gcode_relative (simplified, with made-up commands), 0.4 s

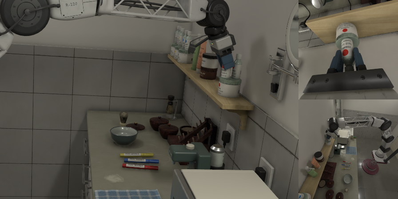R 1077 322 446, 43 0 -90, 0 100 0, 30. Camera 546 -1101 713, 18 95 -27, 98 -16 9

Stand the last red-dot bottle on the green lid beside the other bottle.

G91 G1 X0.1 Y0.0 Z1.5 A0.0 B0.0 C0.0 S69.8
